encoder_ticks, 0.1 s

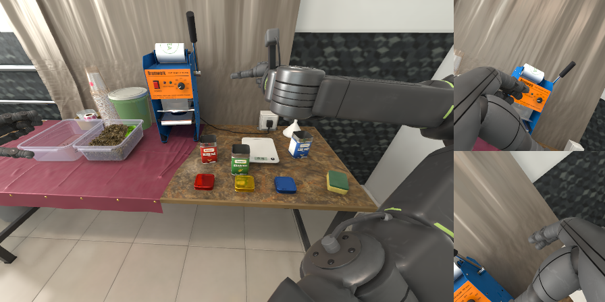R joints 39 115 -11 140 -139 76 -13, 431 -413 428, 99 2 -14, 3 -100 7, 81, tips 13 -11 103, 20 89 104, 5 90 105, -9 33 57, -18 32 52. L joints 56 17 -18 87 95 -55 28, 588 24 350, -21 -97 -16, -88 25 -39, 81, tips 13 10 103, 18 -89 104, 3 -89 105, -11 -90 102, -24 -88 86. Torso joints 574. Camera 118 -60 513, 61 -55 -57, -67 -74 0
2492,3357,1928,3643,467,2915,1901,81,13,-11,103,20,89,104,5,90,105,-9,33,57,-18,32,52,2681,2243,1844,3039,3130,1425,2364,81,13,10,103,18,-89,104,3,-89,105,-11,-90,102,-24,-88,86,574

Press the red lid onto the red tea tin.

2519,3383,1838,3657,401,2830,1876,81,13,-10,103,20,89,104,5,90,105,-9,33,56,-18,32,50,2680,2243,1844,3039,3130,1425,2364,81,13,10,103,18,-89,104,3,-89,105,-11,-90,102,-24,-88,86,575
